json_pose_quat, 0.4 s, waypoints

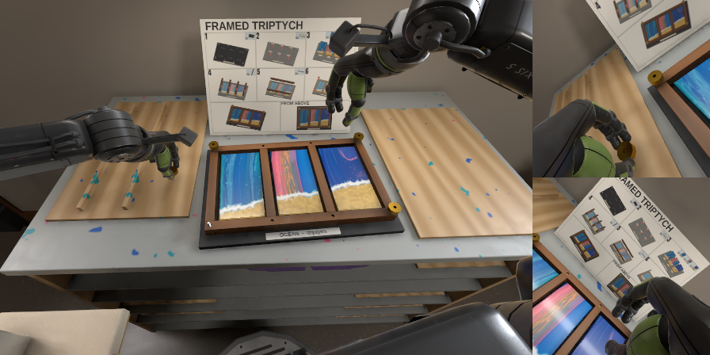R 442 -267 210, -1 0 -100, 100 1 -1, 28, tips 15 25 124, 24 68 126, 6 69 125, -10 40 66, -21 39 60. L 534 90 56, 1 0 -100, -99 16 -1, 18, tips 15 -31 124, 23 -64 125, 6 -62 125, -10 -41 57, -21 -41 52. Base. Head -16 50. Camera 98 -22 493, 62 -17 -77, -27 -96 0
{"right": {"position": [0.442, -0.267, 0.210], "rotation": [0.006, -0.704, -0.711, 0.003], "gripper": 0.028, "thumb": [0.015, 0.025, 0.124], "index": [0.024, 0.068, 0.126], "middle": [0.006, 0.069, 0.125], "ring": [-0.010, 0.040, 0.066], "little": [-0.021, 0.039, 0.060]}, "left": {"position": [0.534, 0.090, 0.056], "rotation": [0.006, -0.649, 0.761, -0.003], "gripper": 0.018, "thumb": [0.015, -0.031, 0.124], "index": [0.023, -0.064, 0.125], "middle": [0.006, -0.062, 0.125], "ring": [-0.010, -0.041, 0.057], "little": [-0.021, -0.041, 0.052]}, "base": [0.000, 0.000, 0.000], "head": [-0.272, 0.871]}

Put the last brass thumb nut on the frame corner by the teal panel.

{"right": {"gripper": 0.029, "index": [0.024, 0.068, 0.125], "middle": [0.006, 0.068, 0.125], "ring": [-0.010, 0.040, 0.065], "little": [-0.022, 0.040, 0.059]}, "left": {"position": [0.449, 0.060, 0.080], "rotation": [0.004, -0.694, 0.720, 0.000], "gripper": 0.003, "thumb": [0.016, -0.042, 0.121], "index": [0.022, -0.058, 0.123], "middle": [0.006, -0.058, 0.123], "ring": [-0.010, -0.044, 0.056], "little": [-0.021, -0.042, 0.051]}, "head": [-0.270, 0.871]}
